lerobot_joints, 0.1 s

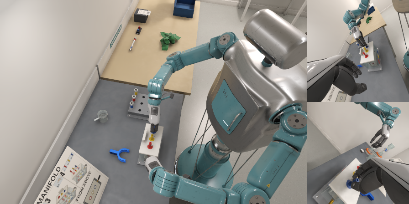R joints 47 32 -54 102 63 -64 -18, 457 -62 146, 4 4 -100, 36 93 6, 4, tips 15 35 124, 23 56 125, 6 53 125. L joints 63 35 -49 76 89 -80 -53, 534 185 211, 0 0 -100, -15 99 0, 28, tips 15 -25 125, 21 -68 125, 4 -69 125. Torso joints 376. Base. Camera 670 478 1066, -22 -59 -77, -96 27 6
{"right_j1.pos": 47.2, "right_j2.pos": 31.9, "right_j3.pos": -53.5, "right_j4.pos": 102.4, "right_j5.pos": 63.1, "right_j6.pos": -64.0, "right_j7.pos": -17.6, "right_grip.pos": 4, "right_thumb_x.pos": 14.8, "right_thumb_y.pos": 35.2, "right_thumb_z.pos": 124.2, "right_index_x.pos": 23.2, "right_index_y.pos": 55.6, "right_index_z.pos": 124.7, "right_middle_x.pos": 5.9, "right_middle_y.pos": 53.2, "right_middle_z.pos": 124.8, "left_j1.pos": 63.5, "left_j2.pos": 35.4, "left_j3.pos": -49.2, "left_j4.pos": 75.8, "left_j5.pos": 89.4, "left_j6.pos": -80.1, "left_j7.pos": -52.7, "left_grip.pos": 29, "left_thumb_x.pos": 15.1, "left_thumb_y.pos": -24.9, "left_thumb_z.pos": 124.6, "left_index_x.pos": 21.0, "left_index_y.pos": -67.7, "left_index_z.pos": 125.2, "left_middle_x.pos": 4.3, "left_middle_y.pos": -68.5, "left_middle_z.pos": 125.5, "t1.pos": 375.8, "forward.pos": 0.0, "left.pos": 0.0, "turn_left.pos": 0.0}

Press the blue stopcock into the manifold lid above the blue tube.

{"right_j1.pos": 46.4, "right_j2.pos": 31.9, "right_j3.pos": -53.7, "right_j4.pos": 101.9, "right_j5.pos": 62.8, "right_j6.pos": -63.3, "right_j7.pos": -18.2, "right_grip.pos": 0, "right_thumb_x.pos": 14.9, "right_thumb_y.pos": 41.2, "right_thumb_z.pos": 123.2, "right_index_x.pos": 22.7, "right_index_y.pos": 53.1, "right_index_z.pos": 124.1, "right_middle_x.pos": 5.8, "right_middle_y.pos": 50.0, "right_middle_z.pos": 123.3, "left_j1.pos": 63.5, "left_j2.pos": 35.3, "left_j3.pos": -49.2, "left_j4.pos": 75.6, "left_j5.pos": 89.4, "left_j6.pos": -80.2, "left_j7.pos": -52.8, "left_grip.pos": 29, "left_thumb_x.pos": 15.4, "left_thumb_y.pos": -24.7, "left_thumb_z.pos": 124.1, "left_index_x.pos": 21.0, "left_index_y.pos": -67.9, "left_index_z.pos": 125.2, "left_middle_x.pos": 4.3, "left_middle_y.pos": -68.6, "left_middle_z.pos": 126.0, "t1.pos": 375.8, "forward.pos": 0.1, "left.pos": 0.0, "turn_left.pos": 0.0}
